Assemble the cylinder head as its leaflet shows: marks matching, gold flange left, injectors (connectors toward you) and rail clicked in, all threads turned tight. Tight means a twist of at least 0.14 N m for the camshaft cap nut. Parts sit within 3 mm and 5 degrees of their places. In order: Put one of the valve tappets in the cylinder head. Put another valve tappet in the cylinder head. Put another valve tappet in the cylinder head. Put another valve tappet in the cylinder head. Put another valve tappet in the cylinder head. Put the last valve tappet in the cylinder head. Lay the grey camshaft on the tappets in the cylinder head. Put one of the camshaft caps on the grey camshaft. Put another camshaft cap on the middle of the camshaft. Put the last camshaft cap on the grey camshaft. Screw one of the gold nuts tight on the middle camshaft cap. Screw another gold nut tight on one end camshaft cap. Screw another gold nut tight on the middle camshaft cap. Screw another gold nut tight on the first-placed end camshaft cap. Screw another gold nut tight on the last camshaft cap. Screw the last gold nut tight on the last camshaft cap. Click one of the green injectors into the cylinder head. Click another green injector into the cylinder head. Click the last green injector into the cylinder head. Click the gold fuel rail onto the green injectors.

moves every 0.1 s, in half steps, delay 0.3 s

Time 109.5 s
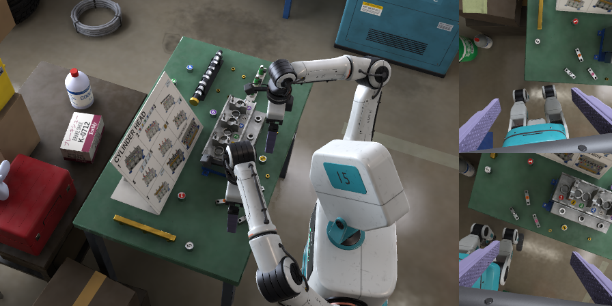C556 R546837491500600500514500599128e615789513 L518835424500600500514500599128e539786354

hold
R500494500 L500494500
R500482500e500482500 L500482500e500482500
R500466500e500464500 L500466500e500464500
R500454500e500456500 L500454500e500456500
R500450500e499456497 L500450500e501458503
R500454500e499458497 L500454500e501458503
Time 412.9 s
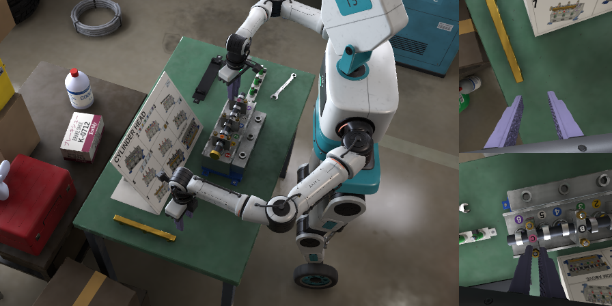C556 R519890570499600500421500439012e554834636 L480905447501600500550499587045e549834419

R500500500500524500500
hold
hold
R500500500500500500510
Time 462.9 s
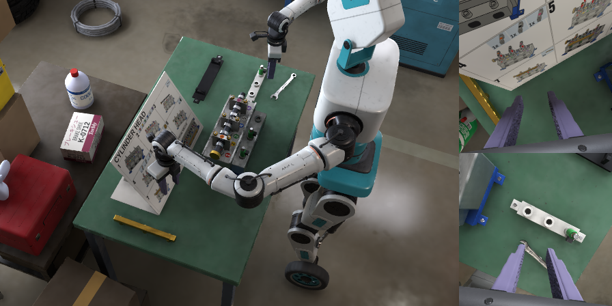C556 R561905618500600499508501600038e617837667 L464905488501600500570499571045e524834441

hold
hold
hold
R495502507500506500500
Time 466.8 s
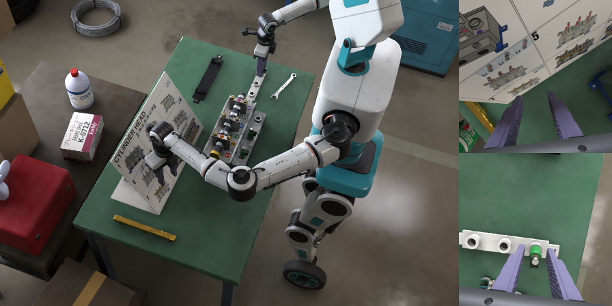C556 R550926636500600500535500594038e618844665 L463905489501600500571499570045e523834443

hold
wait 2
R500486500
R500470500
R501456498
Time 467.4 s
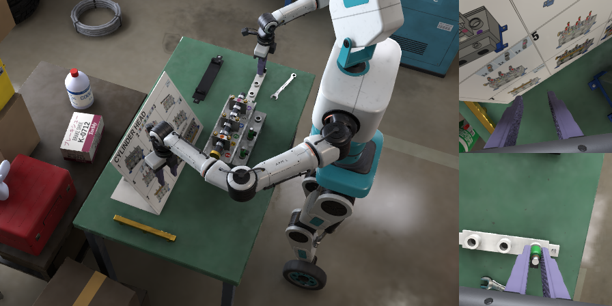C556 R550926636500600500535500594018e618844665 L463905489501600500571499570045e523834443

R499448491501500498500
R497446469
R495448440
R493450410e449488489
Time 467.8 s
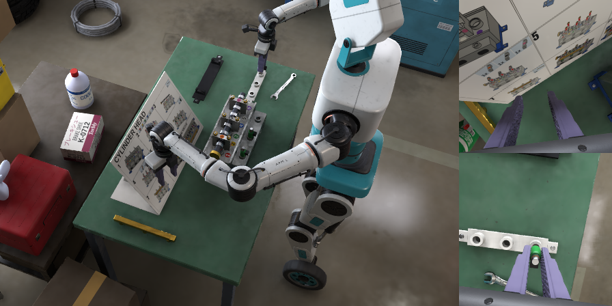C556 R550918635499600500535500594018e619841666 L463905489501600500571499570045e523834443

R489450389
R488454378
R490460374
R490462374
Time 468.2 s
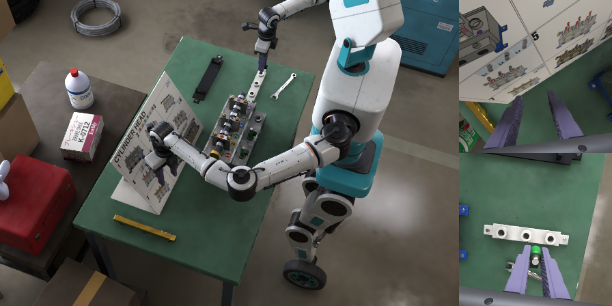C556 R549906617500600501535500594018e608839663 L463905489501600500571499570045e523834443

R490464374
R488468374499498502500
R488474378
R492484392
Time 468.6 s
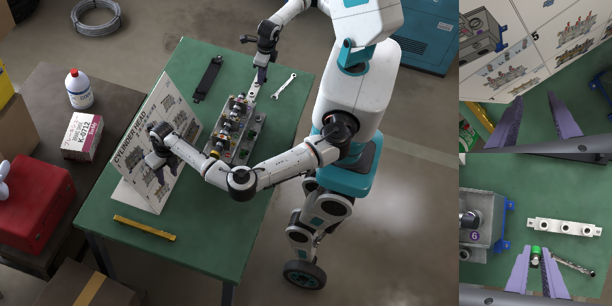C556 R547898593500600501535499594018e587838652 L463905489501600500571499570045e523834443

R493494412
R495512440
R496524464
R499530485
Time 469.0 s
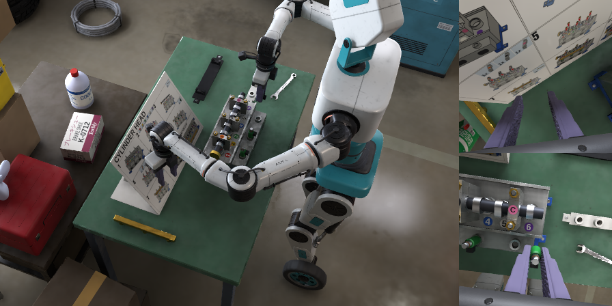C556 R545893568500600501534499594018e570837635 L463905489501600500571499570045e523834443

R500526496
R500514500
hold
hold
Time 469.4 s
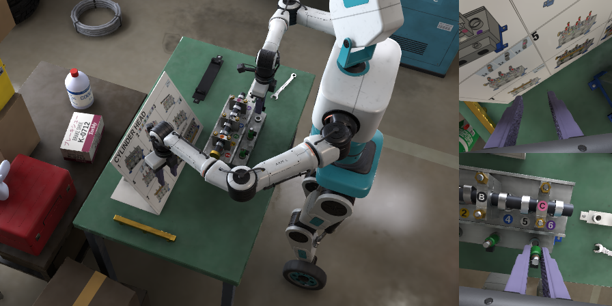C556 R544898561500600501535500594018e568840631 L463905489501600500571499570045e523834443

R500508500
R500514500501498498500
R500518500
R499520497
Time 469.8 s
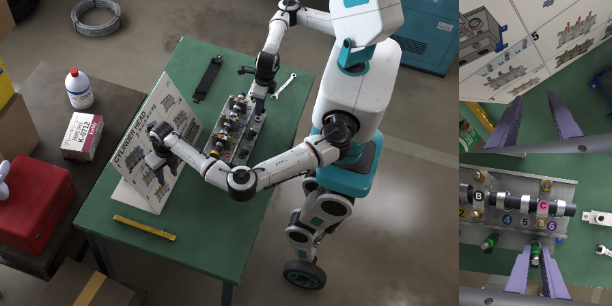C556 R544900561499600500534500594018e569841632 L463905489501600500571499570045e523834443

R500522500
R500522500
R500522500
R500522500
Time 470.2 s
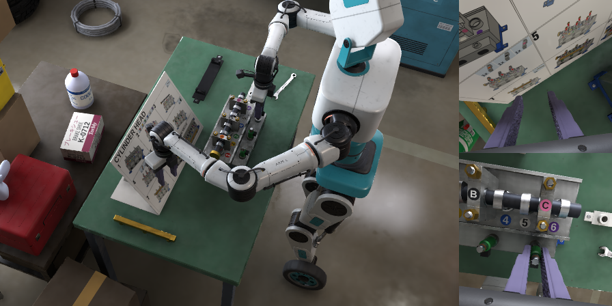C556 R544904561500600501534499594018e569843631 L463905489501600500571499570045e523834443

R500518500
R500522500
hold
R500518500
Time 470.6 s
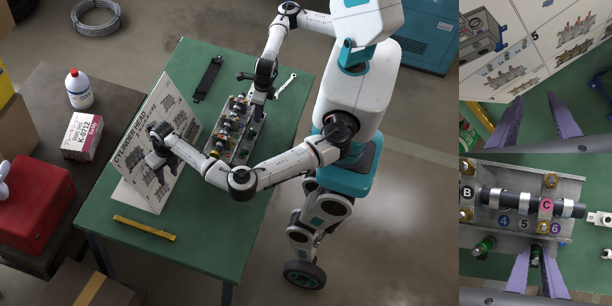C556 R544907561500600500534500594018e569844631 L463905489500600500571499570045e523834443

R500506500
R500494500
R500492500
hold
hold
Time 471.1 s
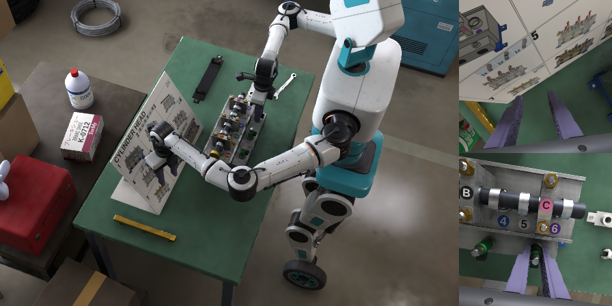C556 R544907561500600500534500594018e569844631 L463905489501600500571499570045e523835443

hold
R501492498500500500516
hold
hold
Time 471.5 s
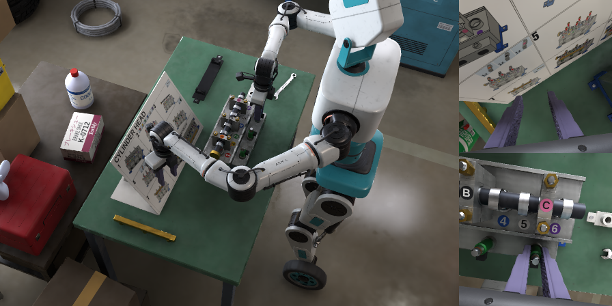C556 R544907561500600500534500594018e569844631 L463905489501600500571499570045e523834443

hold
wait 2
R501500503 L499502497
R501488503 L493500489
R500472500 L486500475499498502500
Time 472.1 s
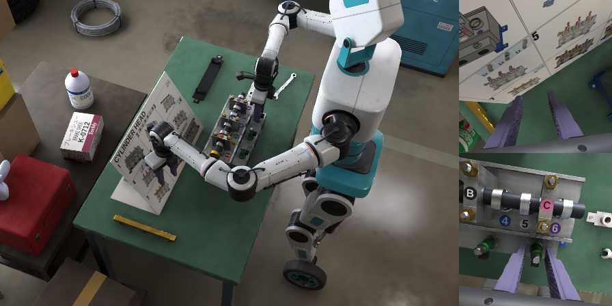C556 R544906561500600500534500594034e569843631 L463905489501600500571499570045e523834443

R500458500 L474500456501494503500
R500450500500502500500 L463502435503490503500
R502450507500510500500 L452504418506484507500
R506458517501518498516e504464517 L446508407508478512500
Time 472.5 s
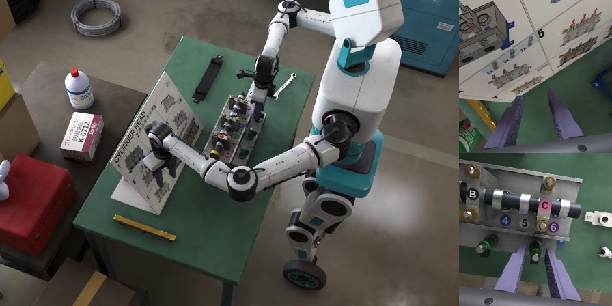C556 R544901561500600500534500594034e568841631 L461905485500600500570500571045e523834442

R513470544501530498500 L446516407510470514500
R521480570500542500500 L450524417511466517500e516504474
R528494594498548499500 L461536434508466518500
R532504606498548499500 L471546453506468517500
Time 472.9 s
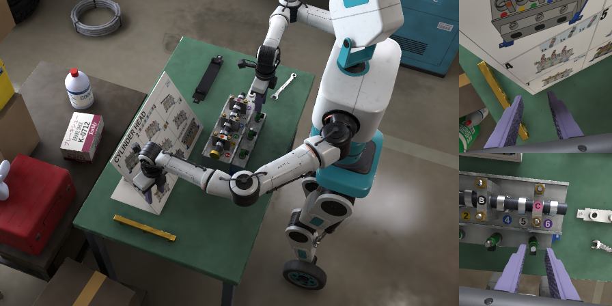C556 R545891564500600500543500590034e570834635 L450907467494600505560499580045e526836438

R532508608501548498500 L482554474506478513500
R530510601501546498500 L492554488503486510500
R526510585501542498500 L498544495
R518508565503536499500 L500528500
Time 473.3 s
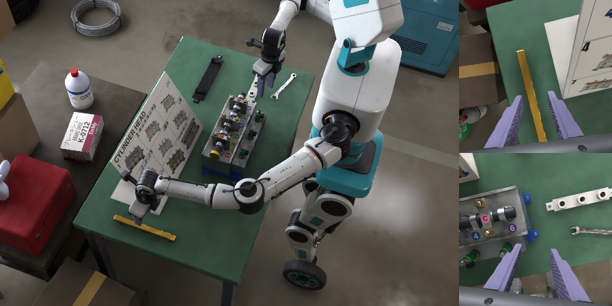C556 R551890585499600499572501570050e588835653 L442915454481598509539500592045e529839434

R511506538503528499500 L499512502
R506504519501520498500 L500504500
R502502507500510500500
hold
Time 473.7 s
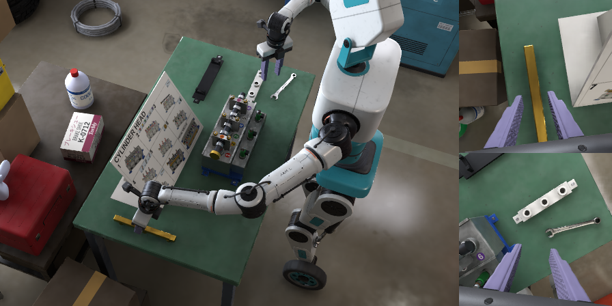C556 R556892601500600500589500545050e601835661 L442923453478597508535500594045e529842434

hold
L510506497500498500500
L517510496
L514518497500498500500
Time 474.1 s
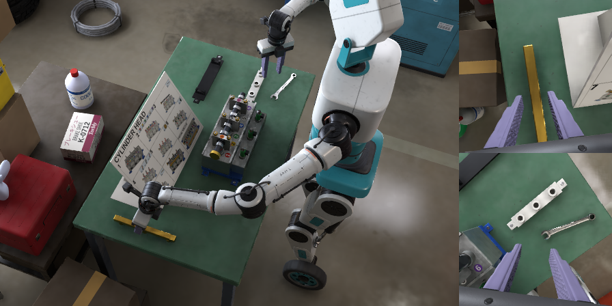C556 R556893603500600499592500539050e602835662 L442923453477597508535500594045e529842434

L504522500
L500518500
L500512500
hold
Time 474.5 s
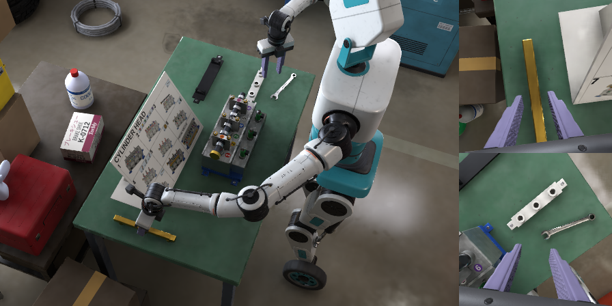C556 R556892603500600500592500539050e602835662 L444927452477597508534500594045e531843432

hold
L500500500502500501460
L500500500500500500460
L500500500500500500460
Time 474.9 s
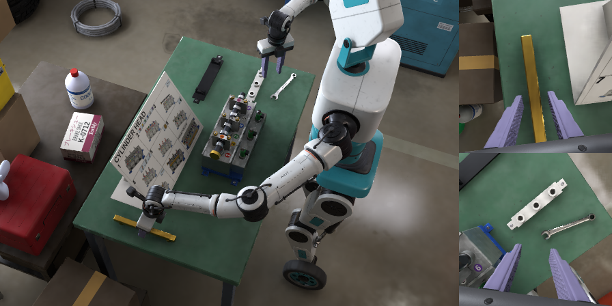C556 R556892603500600500592500539050e602835662 L444929452477597508534500594045e531844432

hold
L498500499500500500464
L500500500
hold
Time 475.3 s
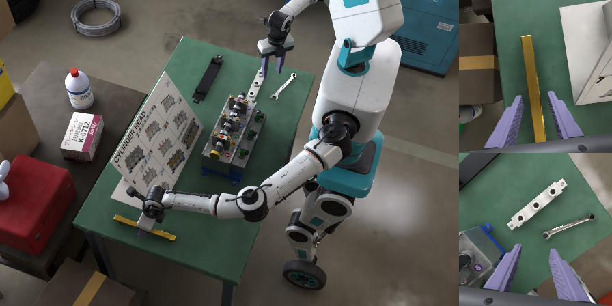C556 R556892603500600500592500539050e602835662 L444929452477597508534500594026e531844432

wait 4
L500488500
L500472500
L500446500
L504424500
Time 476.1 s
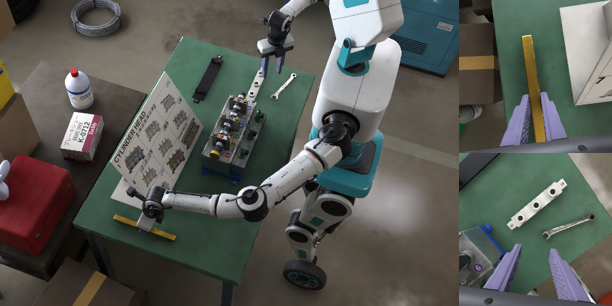C556 R556893603500600500592500539050e602835662 L444929452477597508534500594019e531843432

L513406501
L523400500
L539404504500502500500e529462462
L556412510501504498500e537466458
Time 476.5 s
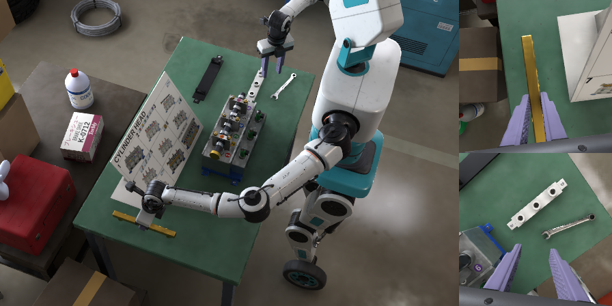C556 R556893603500600500592500539050e602835662 L445916452477597508534500594019e533838428

L571424516501504498500e544474457
L580436522501506498500e549478456
R500498500 L585446530503510499500
L588454538503512499500
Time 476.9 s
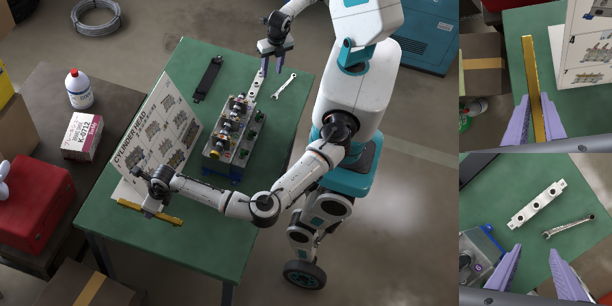C556 R556893603500600500592500539050e602835662 L455895453477597508535500594019e541831419

L588462544501514498500
L588470550501516496500
L583476557501518496500
L582480561501520498500
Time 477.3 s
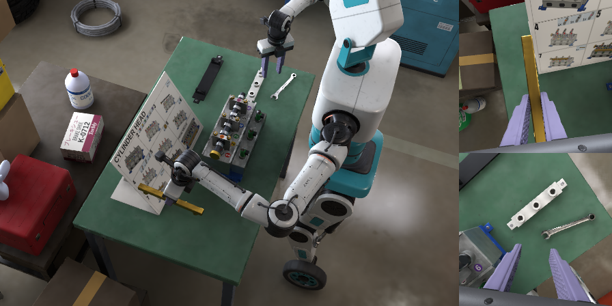C556 R556892603500600500592500539050e602835662 L473884460477597510542501591019e552828411

L578484566501522498500
L574486569501524498500
L571490572501526498500
L566492574501528498500
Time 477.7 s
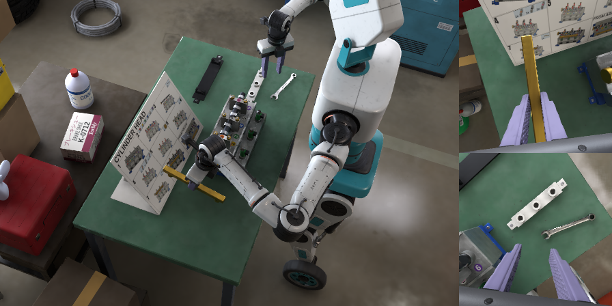C556 R556892603500600500592500539050e602835662 L491879472479597513554500584019e555827409

L563494577501530498500
L559496576501532498500
L555498576503532499500e459496529
L552500577503534499500e452496535
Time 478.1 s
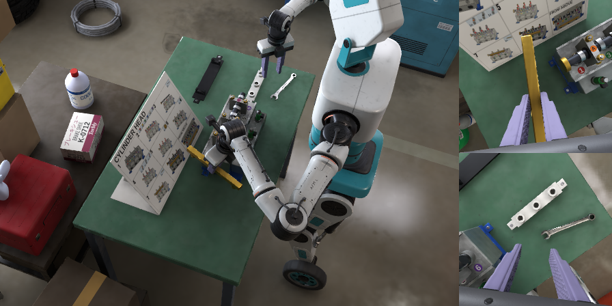C556 R556892603500600500592500539050e602835662 L506877487482597516569500572019e551827412

Re500502500 L550500577500536500500e448498542
L548502576500538500500e445502550
L544502576501538498500e447504555
L540504575503540499500e448502559
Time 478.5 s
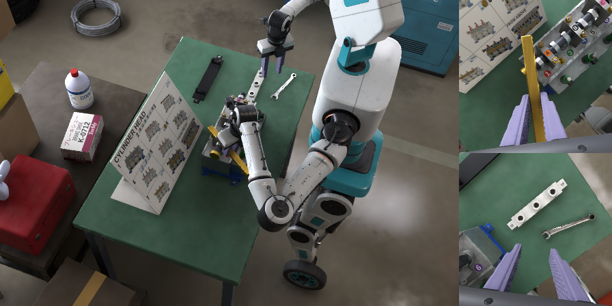C556 R556892603500600500592500539050e602835661 L518877504487597521585500553019e540827420

L537508572502542501500
L535510571502544501500
L533514566500548500500
L528518562500550500500
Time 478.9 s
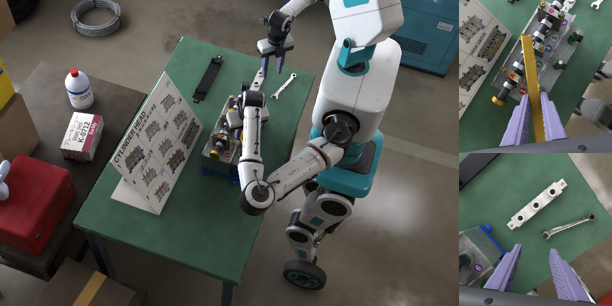C556 R556892603500600500592500539050e602835662 L528878523495597524598500521019e528827433

L523524552502548501500
L519530541503544499500
L513534526503534499500
L507536511500522500500
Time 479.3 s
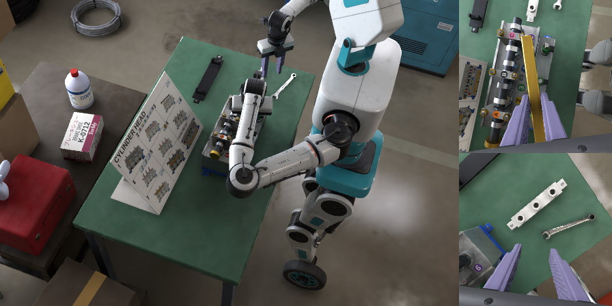C556 R556892603500600500592500539050e602835662 L534881535503597523599500488019e521831447

L501530503
L500522500
L500510500502500501500
hold
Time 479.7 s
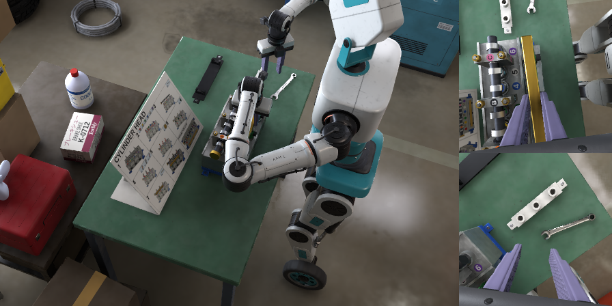C556 R556892603500600500592500539050e602835662 L536890540509597522594499466019e519835451

L500498500
hold
L500500500
L500504500
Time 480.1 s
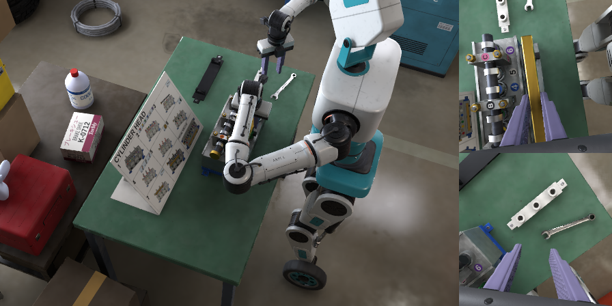C556 R556892603500600500592500539050e602835662 L536891540509597523594500466019e520836450

L500510500e500498504
L499514502e500498506
L499518502499500502500
L500520500
L503520499
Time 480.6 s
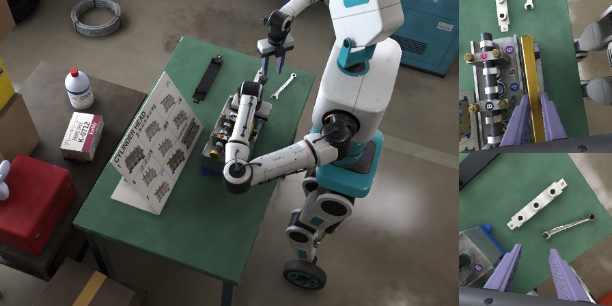C556 R556892603500600500592500539050e602835662 L536893540508597523594500466019e520836450

L501520498
L501522498500500500500
L499526497
L500528500
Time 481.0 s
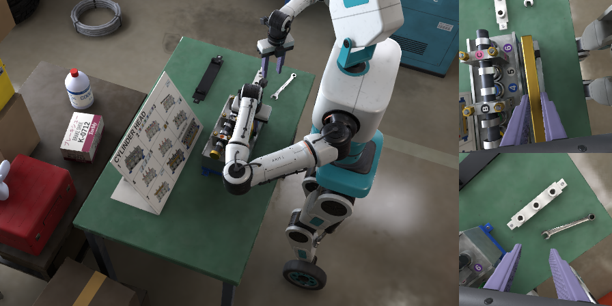C556 R556892603500600500592500539050e602835662 L536897540508597523594500466019e520837450

hold
L501526498
L501510498
L501496498
L501492498
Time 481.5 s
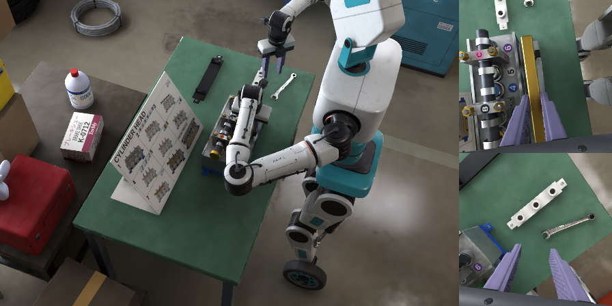C556 R557892603500600500592500539050e602835662 L536897540508597523594501466019e520838450

hold
hold
hold
L500492500498500499519
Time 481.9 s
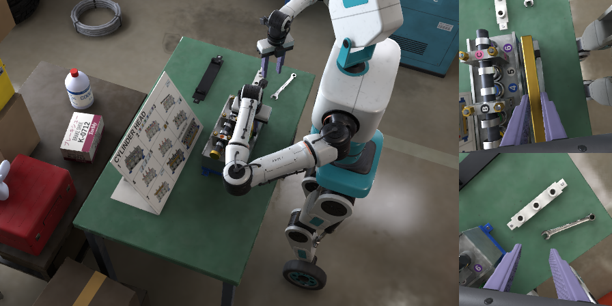C556 R556892603500600500592500539050e602835662 L536897540508597523594501466019e520838450

hold
hold
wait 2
L501502498
L501502498
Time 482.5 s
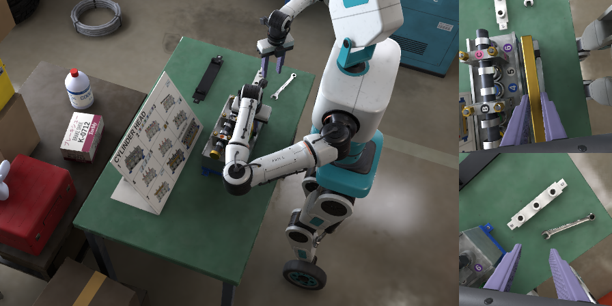C556 R556892603500600500592500539050e602835662 L536896540508597523594501466032e520837450

L501488498
L501474498
L498464495500498500500
L492458486498494499512
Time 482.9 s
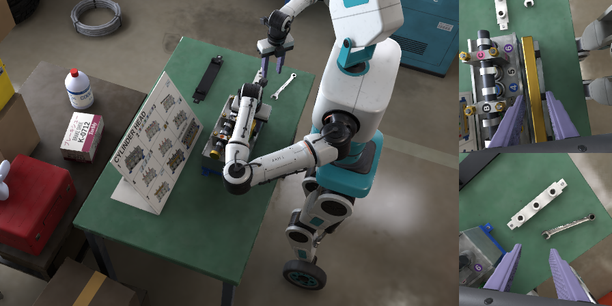C556 R556892603500600500592500539050e602835662 L536895540508597523594500466038e520837451

L479462460496486500500
L466468436493476502500
L457478415490468503500
L451484404489462502500
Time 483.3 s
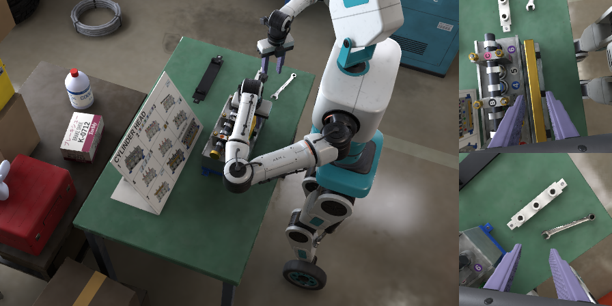C556 R556892603500600500592500539050e602835662 L535887537507597522595500469040e521833447

Re500502500 L446488398487460499500e547480428
L447490397487460499500
L447492397487460499500
L446494398485460499500
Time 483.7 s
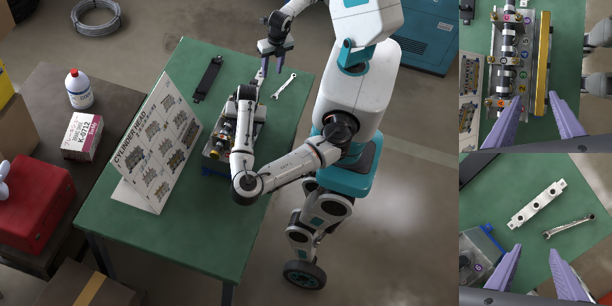C556 R556892603500600500592500539050e602835662 L525883518501599516600500494050e529829431

L448496401486462497500
L452496407488464498500
L460496421490470498500
L468498437492476499500
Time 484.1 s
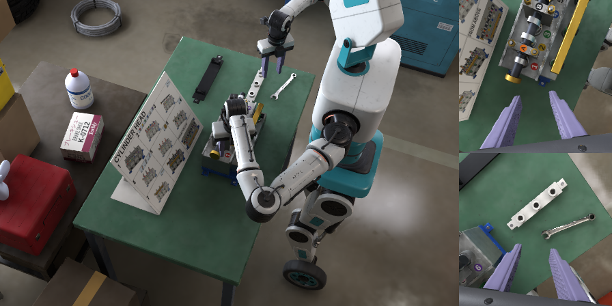C556 R556892603500600500592500539050e602835662 L514881496499600507597499525050e539827420

L478498457494484498500
L486498475496490499500
L493500489
hold
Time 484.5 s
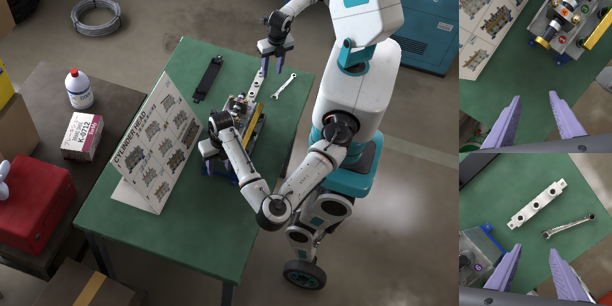C556 R556892603500600500592500539050e602835662 L506880480500600501589500545050e544827416

hold
hold
hold
hold
